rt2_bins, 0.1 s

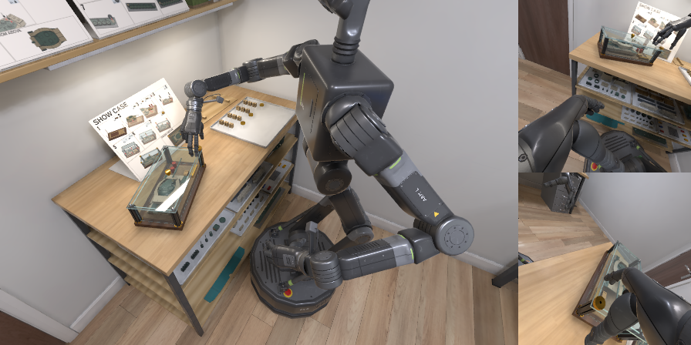R 450 -181 135, 2 3 -100, 21 98 4, 96, tips 15 -12 123, 24 106 124, 6 106 125, -10 41 66, -21 39 60. L 153 258 55, -21 -72 -66, -97 9 21, 96, tips 15 12 123, 21 -106 124, 4 -106 125, -13 -107 122, -28 -104 102. Base. Camera 286 685 804, -8 -71 -70, -99 10 1

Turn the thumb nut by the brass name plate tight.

0 128 128 128 128 128 128 41 128 130 128 128 125 128 128 125 128 128 128 128 128 128 128 128 128 128 128 128 128 0 128 128 128 128 128 128 128 128 128 128 128 128 128 128 128 128 128 128
